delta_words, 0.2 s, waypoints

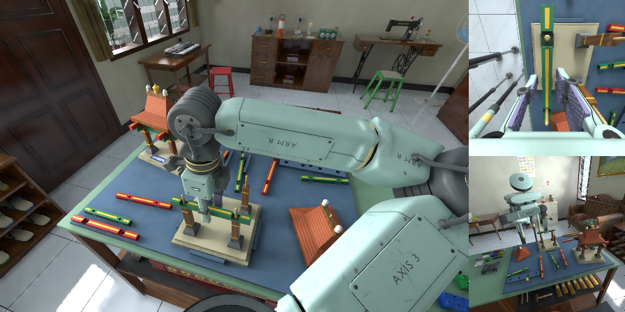R -57 396 263, 0 100 0, 29 0 96, 32. Base. Camera 566, 0 66 75, 100 0 0

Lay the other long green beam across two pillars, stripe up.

R up 7 B500500500
